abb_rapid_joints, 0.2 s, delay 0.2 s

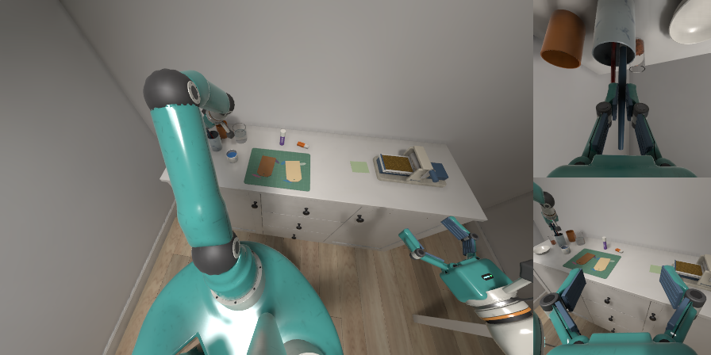R joints 5 12 131 89 57 32, 451 -50 312, 39 91 -14, 92 -39 2, 96. L joints 53 19 99 -75 44 108, 264 720 146, -20 62 -75, -95 -30 0, 10. Torso joints 528. Camera 103 56 691, 33 44 -84, 80 -60 0
T_ROB_R: MoveAbsJ [5.2,11.5,131.5,89.0,57.1,32.2], vmax, fine, tool0;
T_ROB_R: g_MoveTo 96.0;
T_ROB_L: MoveAbsJ [52.7,19.4,98.8,-75.4,44.0,107.7], vmax, fine, tool0;
T_ROB_L: g_MoveTo 9.7;
Set_torso [527.8];

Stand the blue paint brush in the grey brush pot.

T_ROB_L: MoveAbsJ [52.8,21.2,100.2,-78.7,43.0,112.2], vmax, fine, tool0;
T_ROB_L: g_MoveTo 0.0;
